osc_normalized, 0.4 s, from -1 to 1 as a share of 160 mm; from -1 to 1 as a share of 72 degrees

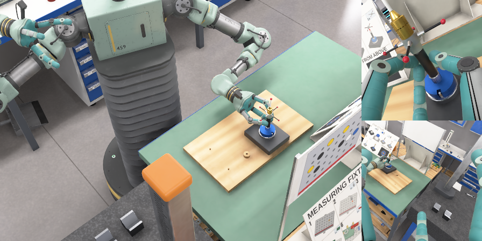R 266 -256 483, 65 75 -7, 74 -65 -17, 142, tips 0 -82 147, 71 41 147, -71 41 147. L 530 376 117, 91 41 -4, 41 -91 1, 14, tips 0 21 147, 8 -9 143, -7 -9 143. Base. Camera 1440 -166 1370, -62 15 -77, 31 95 -7

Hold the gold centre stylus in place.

[0.000, 0.000, 0.000, 0.000, 0.000, 0.000, -1.00, 0.000, 0.000, 0.000, 0.000, 0.000, 0.000, 0.000, 0.000, 0.000, 0.003, 0.002, -0.002, 0.000, 0.000, 0.000, 0.59, 0.000, 0.022, -0.001, 0.059, -0.014, 0.014, -0.061, -0.014, 0.013, 0.000, 0.000, 0.000]
